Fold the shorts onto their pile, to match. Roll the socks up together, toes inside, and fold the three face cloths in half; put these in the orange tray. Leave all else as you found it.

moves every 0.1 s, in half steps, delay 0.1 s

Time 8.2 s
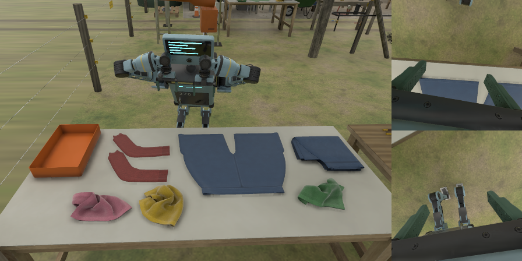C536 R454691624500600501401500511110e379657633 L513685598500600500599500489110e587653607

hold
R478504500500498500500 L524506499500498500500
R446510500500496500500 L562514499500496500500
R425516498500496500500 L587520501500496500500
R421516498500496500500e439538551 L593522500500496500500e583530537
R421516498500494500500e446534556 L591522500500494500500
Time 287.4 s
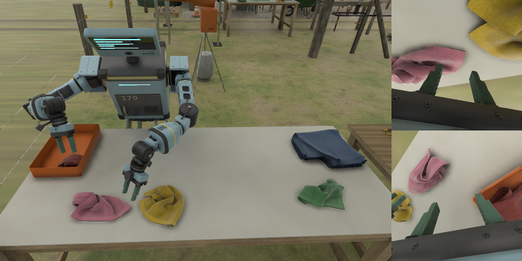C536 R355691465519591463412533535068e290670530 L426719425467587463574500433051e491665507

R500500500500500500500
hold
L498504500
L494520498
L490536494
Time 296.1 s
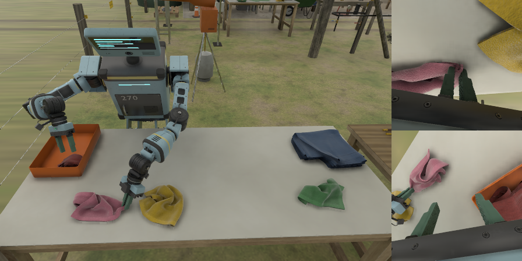C536 R354691465519591462412533535068e289670531 L421732422466586463574500433010e479672508

L504506500502500498495
hold
hold
hold
L498474506500502500500
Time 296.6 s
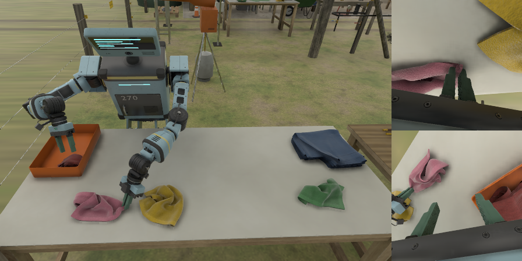C536 R354691465519591462412533535068e289670531 L421732422466586463574500432007e478672508

L491442512500506500500e530468492
L487424511500508500500
L487426513500508500500
L485428513500508500500
L487428513500508500490
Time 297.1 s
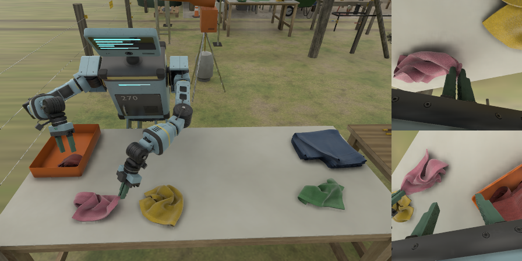C536 R354691465519591463412533535068e289670531 L419716424464586465570500428005e484665506

L491428520500510500500
L493430524500512500500
L495432526502512500500e520464499
L495434526502512500500e518462499
Re496492502 L495434528500512500500
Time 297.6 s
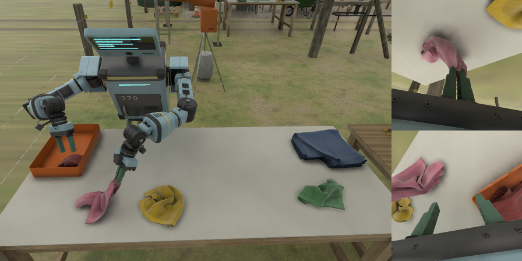C536 R354691465519591463412533535068e289670531 L417695431461587469562500422005e490654506

L495432526500512500500
L493430526500512500500
L495434526500512500500
L495434526500512500500
L495432528502512500500
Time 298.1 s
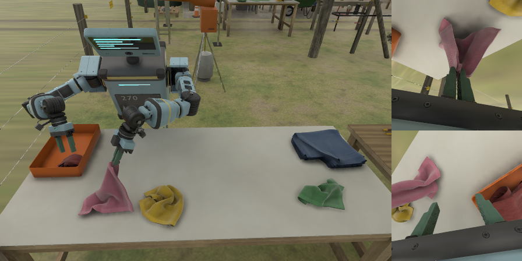C536 R354691465519591463412533535068e289669531 L415676438458587473553500415005e493645506

L495432528500512500500
L497434528500512500500
L508442534500514500500
L520452543500516500500e534476510
L528456545500516500500
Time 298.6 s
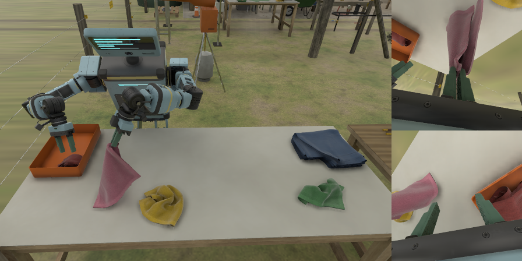C536 R354691465519591463412533535068e289669531 L416661446455587477544499410005e495639507

L528456547502516500500
L528454547502516500500
L528456547500516500500
L528456547500516500500
L526454545502516500500
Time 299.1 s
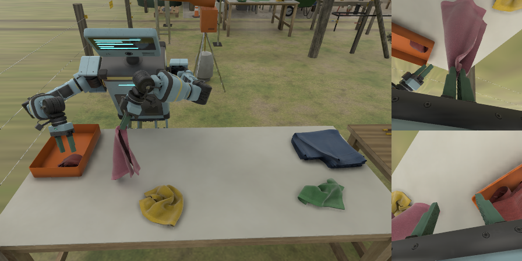C536 R354691465519591463412533535068e289669531 L424648459452586484531499405005e505635510

L526454545502516500500
L528456547500516500500
L528456547500516500500e525480513
L526458543500516500500e521480515
L515474527
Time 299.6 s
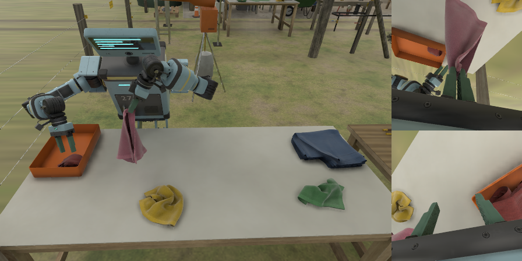C536 R354690465519591462412533535068e289669531 L431636472451586491517500401005e512630514

hold
L500500500
L500500500500502500500
L500500500
hold
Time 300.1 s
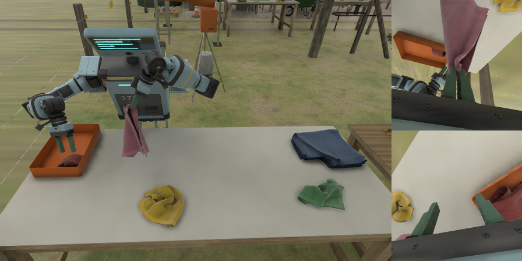C536 R354691465519591463412533535068e289669531 L433634474450587493514499401005e514629515

hold
hold
hold
hold
hold
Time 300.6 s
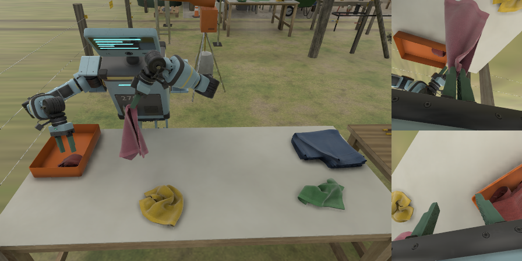C536 R354691465519591463412533535068e289669531 L433634474450587493514500401005e514629515

hold
hold
hold
hold
hold
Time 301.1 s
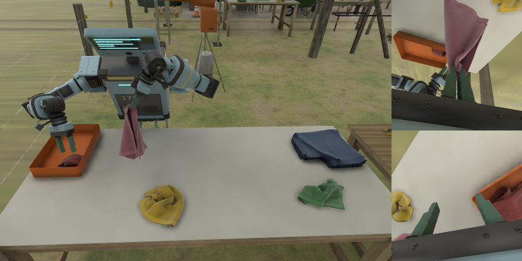C536 R354691465519591463412533535068e289669531 L433634474450587493514500401005e514629515

hold
hold
hold
hold
hold
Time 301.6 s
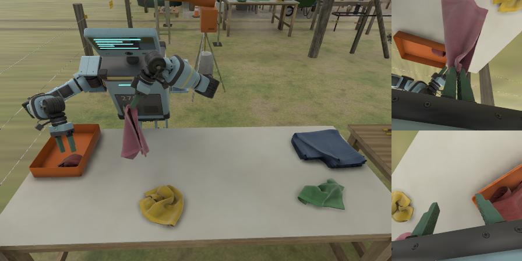C536 R354691465519591463412533535068e289669531 L433634474450587493514500401005e514629515

hold
hold
hold
hold
hold
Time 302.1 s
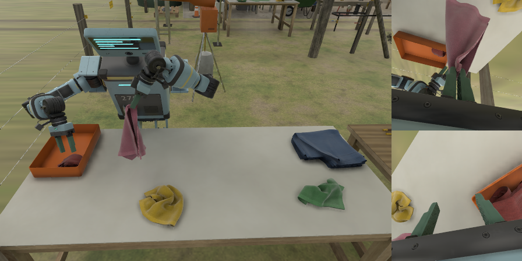C536 R354691465519591463412533535068e289669531 L433634474450587493514499401005e514629515

hold
hold
hold
hold
hold
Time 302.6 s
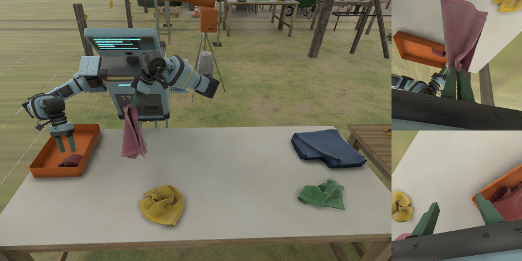C536 R354691465519591463412533535068e289669531 L433634474450587493514500401005e514629515

hold
hold
hold
hold
hold
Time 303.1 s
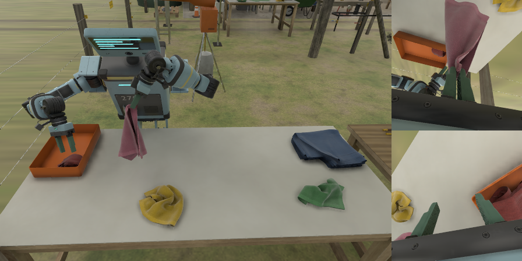C536 R354691465519591463412533535068e289669531 L433634474450587493514500401005e514629515

hold
hold
hold
hold
hold
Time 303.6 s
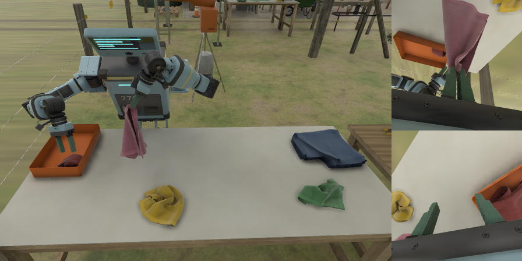C536 R354691465519591463412533535068e289669531 L433634474450587493514500401005e514629515

hold
hold
hold
hold
hold
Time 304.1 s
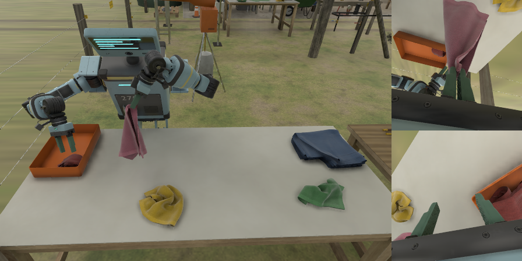C536 R354691465519591463412533535068e289669531 L433634474450587493514500401005e514629515

hold
hold
hold
hold
hold
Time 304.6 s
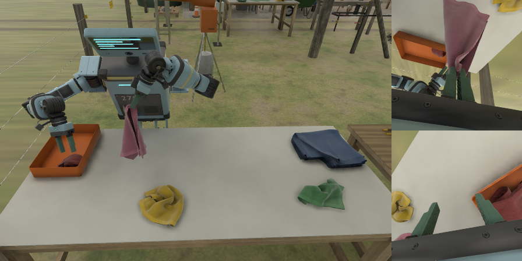C536 R354691465519591463412533535068e289669531 L433634474450587493514499401005e514629515

hold
hold
hold
hold
hold
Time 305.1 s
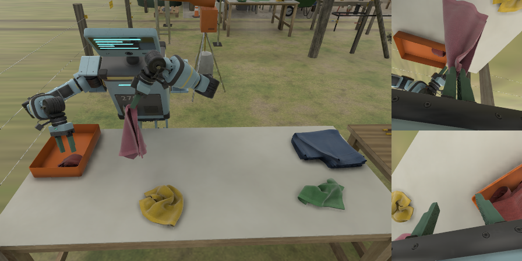C536 R354691465519591463412533535068e289669531 L433634474450587493514500401005e514629515

hold
hold
hold
hold
hold
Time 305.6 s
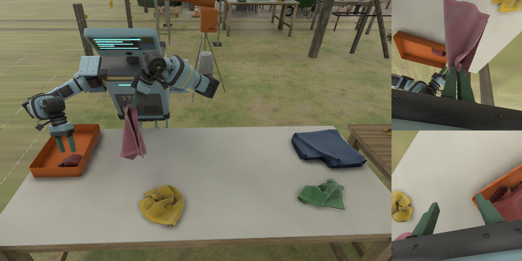C536 R354691465519591463412533535068e289669531 L433634474450587493514500401005e514629515

hold
hold
hold
hold
hold
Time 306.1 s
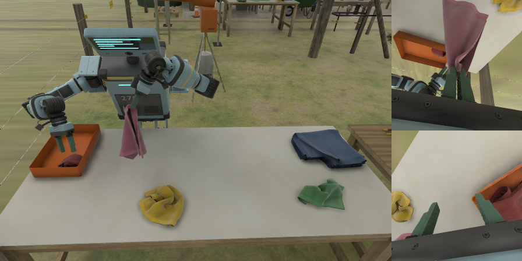C536 R354691465519591463412533535068e289669531 L433634474450587493514500401005e514629515

hold
hold
hold
hold
hold
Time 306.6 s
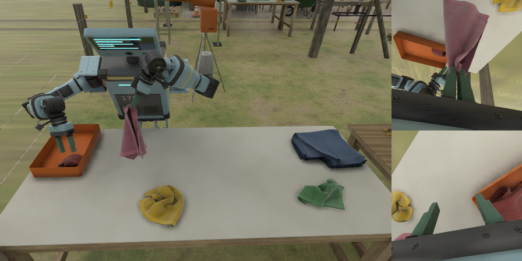C536 R354691465519591463412533535068e289669531 L433634474450587493514500401005e514629515

hold
R510500506508506490500 L502500504498512498500
R519502511517512483500 L504500508496524494500
R523502513521512479500 L503500510496528492500
R523500513521512479500 L503500510496528494500
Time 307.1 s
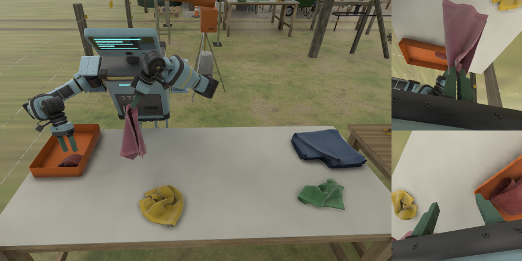C536 R358691467527592471419538544068e290670530 L433634476453588498500497400005e512629514

R521500513521512479500 L503500510496528494500
R523500513521512481500 L503500510494528492500
R523500513521512481500 L503500510494528492500
R523498511521512479500 L504500508496528494500e492494500
R523498511521512479500 L503500510496528494500e496484504
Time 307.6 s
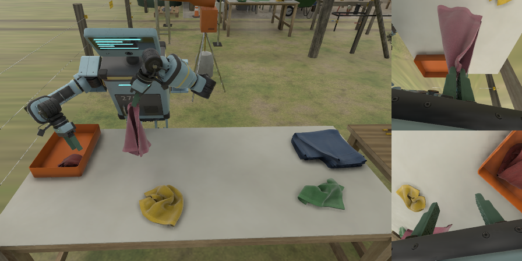C536 R364691470540590484431541559068e292672529 L434634478458591505476494403005e509628513

R523500511519512481500 L503500510494528494500e496480504
R523500513519512481500 L504502508494528494500e496484504
R523496511519512479500 L504498508496528494500e496480506
R523498511521512479500 L506500508496528492500e494478506
R523496511521512479500 L506500508494528492500e496474508
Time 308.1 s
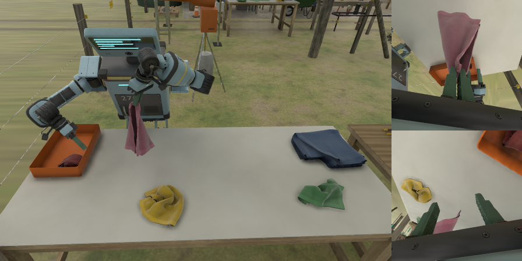C536 R371690473557582496449540576068e294676529 L436634481467594512449492414005e507622514

R523498513521512479500 L503502510496528494500e496474508
R521496511519512481500 L503498510496526494500e494472508
R523498511519512481500 L506500508494526494500e496476508
R523496511521510479500 L506500508494528494500e496474510
R522496509521510479500 L506500506496528494500e492476508
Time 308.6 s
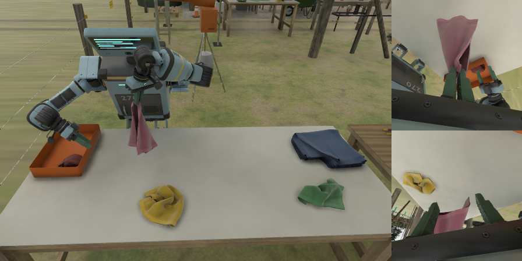C536 R377689477571570504465531588068e294681531 L437634483476596515428493431005e506615517

R522496509521512479500 L504498506496528494500
R523496511519512479500 L504500508494528494500e494484506
R523496511519512481500 L506500508494528492500e494478510
R524494509521512481500 L506498508494528492500e492480508
R522494509521512479500 L504500508496528494500e492484506
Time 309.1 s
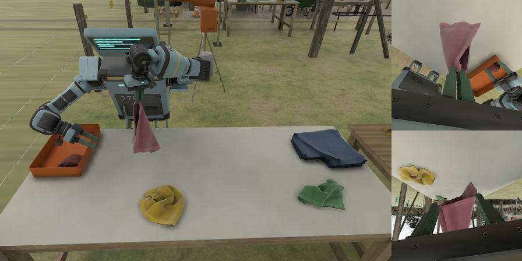C536 R383688479583556506479520596068e295685533 L438634485486598515414495450005e504611518

R522496509521512479500 L506500506496528494500e494482508
R522496509521512479500 L506500506496528494500
R522496507519512479500 L504498506494528494500
R520496507517512481500 L504500506494526494500
R512496505513508489500 L502500504498516496500
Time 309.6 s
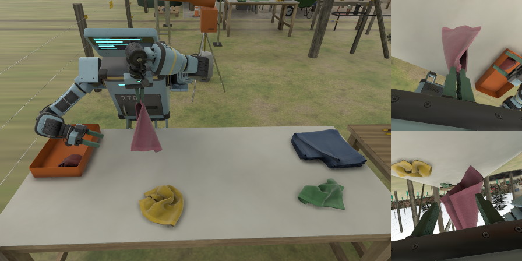C536 R389687481593537505493503600068e296691537 L439634487495599514404499474005e503608519

hold
R500500500
hold
hold
hold
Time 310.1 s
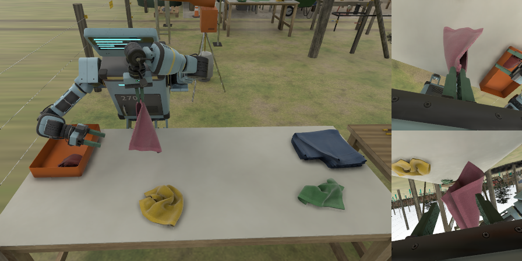C536 R390686482594534504496500600068e296692539 L440634487497599514402500478005e502608519

hold
hold
hold
hold
hold
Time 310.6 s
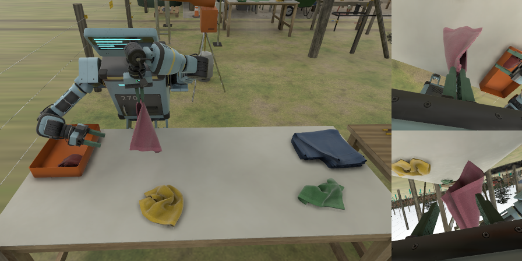C536 R390686482594534504495500600068e296692539 L440634487497599514402500478005e502608519

hold
hold
hold
hold
hold
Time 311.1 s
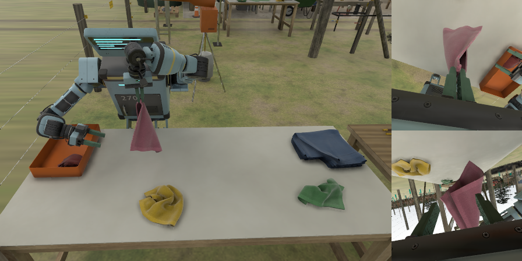C536 R390686482594534504495500600068e296692539 L440634487497599514402500478005e502608519

hold
hold
hold
hold
R504496492501496490500
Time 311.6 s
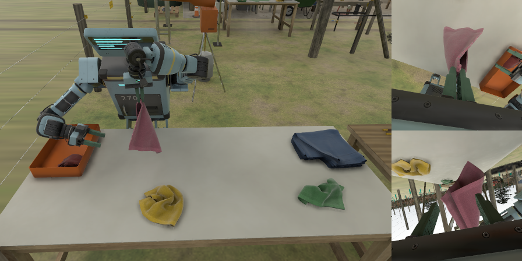C536 R390686482594534504495500600068e296692539 L440634487497599514403500478005e502608519

R507490484501494478500
R509490480501494474500
R507490480501494476500
R507488480503494476500
R507488480503494474500
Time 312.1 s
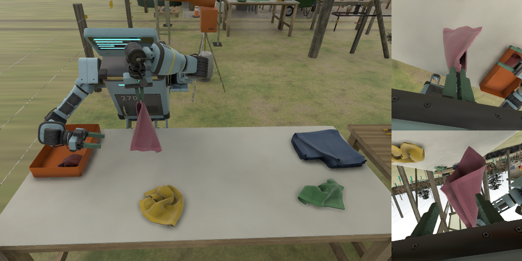C536 R391684477598515510490500600068e302698537 L440634487497599514402500478005e502608519

R507488480501496474500
R505490482501496478500
R503494488503496486500
hold
hold
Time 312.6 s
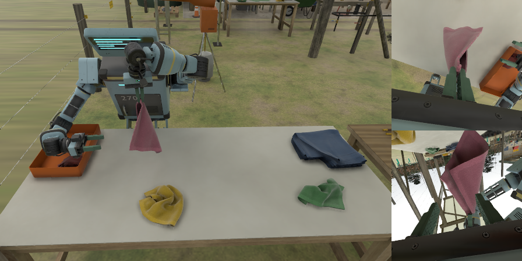C536 R393681473599496514486500599068e310703535 L440634487497599514402500478005e502608519

hold
hold
R531506484500488500493
R562512467500476500485
R574512460500472500500
R570514459500472502492
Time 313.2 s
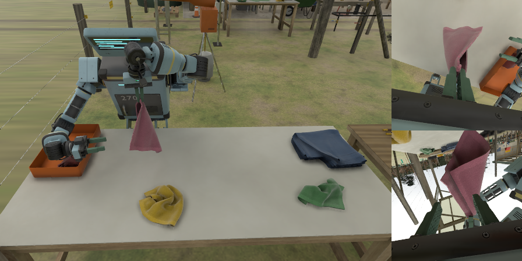C536 R401683469597496525475500597053e323700523 L440634487497599514402500478005e502608519

R564512463498474502500
R558510467498478500500
R543508476500484500500
R521504487502492502500
R504502496
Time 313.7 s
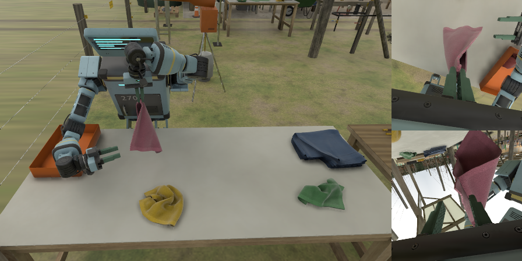C536 R416686461589496545455500589045e344688509 L440634487497599514402500478005e502608519

hold
hold
hold
hold
hold
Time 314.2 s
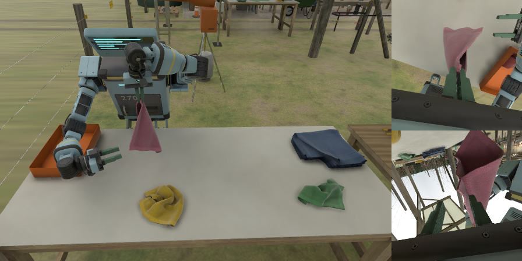C536 R416686460589496545455500589045e344688509 L440634487497599514402500478005e502608519

hold
hold
hold
hold
hold
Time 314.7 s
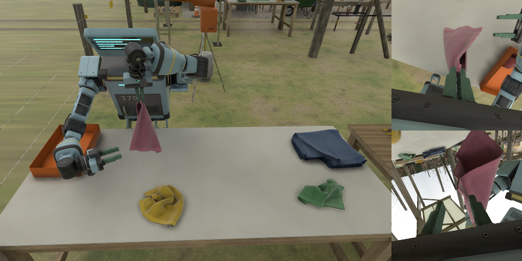C536 R416686460589496545455500589045e344688509 L440634487497599514402500478005e502608519

hold
hold
hold
hold
hold
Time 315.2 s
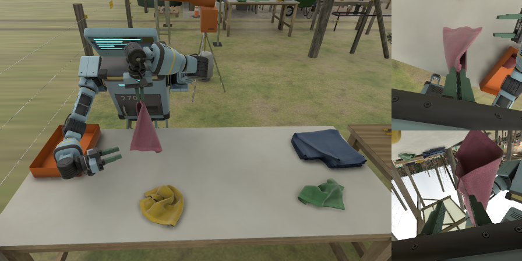C536 R416686460589496545455500589045e344688509 L440634487497599514402500478005e502608519

hold
R516500507
R531500516
R537500520
R535500518
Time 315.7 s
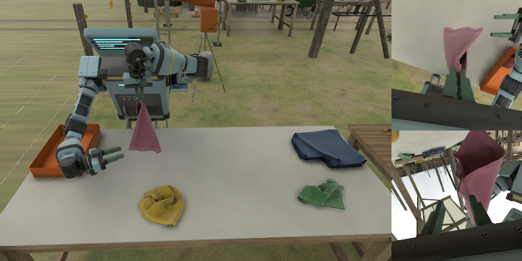C536 R420686462589496545455500589045e345691510 L440634487497599514402500478005e502608519

R535502518
R535500518
R535500518
R533500518
R519500511
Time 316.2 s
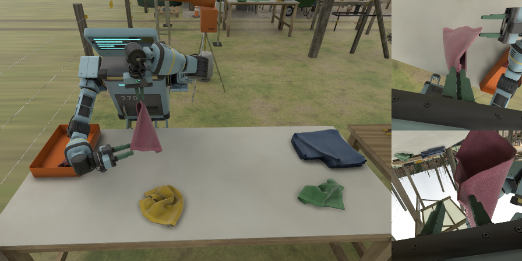C536 R429686467589497545455500589045e347693512 L440634487497599514402500478005e502608519

R506500502
hold
hold
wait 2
R500500500500500500492
hold
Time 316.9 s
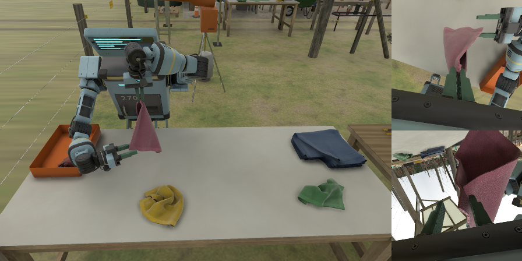C536 R432686468589496545455500589045e348694512 L440634487497599514402500478005e502608519

hold
hold
R500500500500500500492
hold
R500500500500500500492
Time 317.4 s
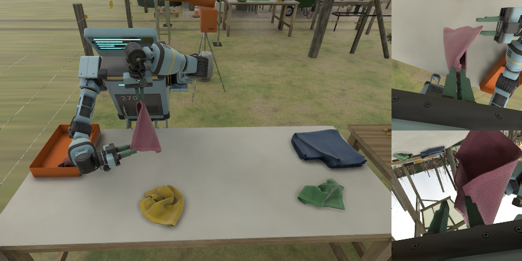C536 R432686468589496545455500589029e348694512 L440634487497599514402500478005e502608519

hold
R500500500500500500493
hold
hold
hold
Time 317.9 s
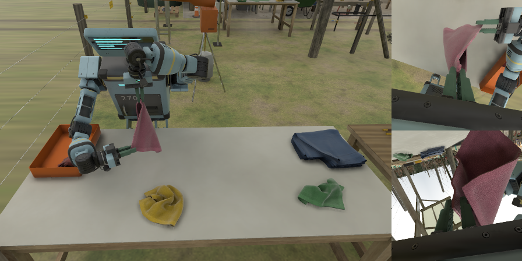C536 R432686468589496545455500589014e348694512 L440634487497599514402500478005e502608519

hold
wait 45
R500500500500500500493
R500500500500500500493
R500500500500500500495
hold
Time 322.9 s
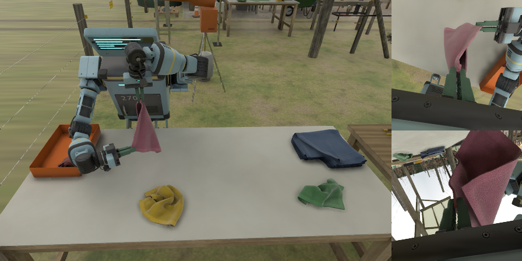C536 R432686468589496545455500589003e348694512 L440634487497599514402500478005e502608519

hold
hold
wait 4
R482492505494506510500 L500502500496510502500
R463484510487514517500e427502510 L502506500492516504500e514500505
R455482512485516521500e417498512 L500508502492518506500
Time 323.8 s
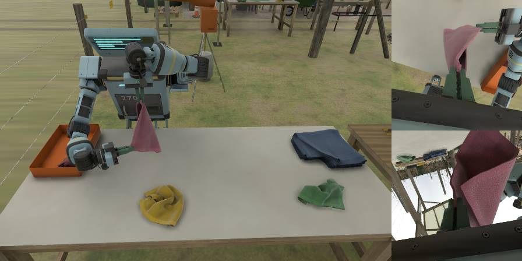C536 R428684469591505540460501591003e341694513 L440635487496599511401498484005e503608519

R457484512487516521500 L498506502492520506500
R457482512487516521500 L500508500494520506500
R457480512487516521500 L500506498494520506500
R457482512487516519500 L500508500492518506500
R455482512487516519500 L500508500492518508500
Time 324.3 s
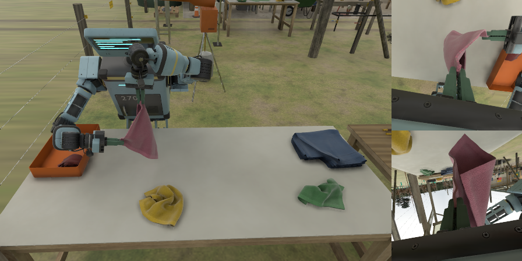C536 R416679472593528524473506596003e322691517 L440637487492600505400492502005e507611519

R455482510487516521500 L500506500492520508500
R455482510487516521500 L500506500492520506500e516504505
R455482510487516521500 L500508500492518506500
R455480512487514521500 L500508502494518506500
R459478518495510526500 L496514506496520506500
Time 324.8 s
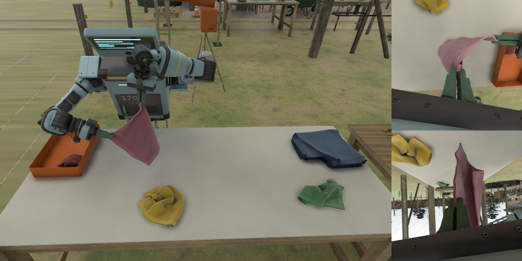C536 R405675475588547507485514598003e309684520 L440639487487599500402487518005e511612520

R463472524501508528500 L493518512496520506500
R465470526502508530500 L493520516496520506500
R465470528504506530500 L491520516496518504500
R465470528504506530500 L491520514496518504500
R465468528504506532500 L491522514496520506500
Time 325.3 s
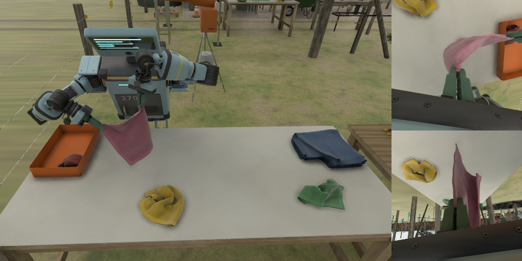C536 R394667482572569502488509599003e302671519 L438644490482598498408484536005e514617520

R465468528504506530500 L493520516496520506500
R464468530504506530500 L493520516496520506500
R464468530504506530500 L491520516496518506500e510508502
R465466528502506530500e496434494 L491520514496518506500e512510501
R465466528502506530500e494426500 L491520516496520504500
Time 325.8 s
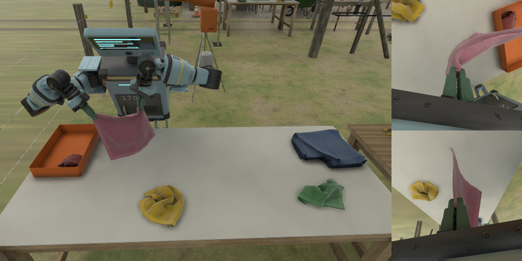C536 R385658489550587501492503600003e301657516 L436649494477597498417481552005e517621520

R465470526505506528500e494434504 L491520514496518504500
R477482517503504518500e500458502 L496512508498512504500
R492494506
hold
hold
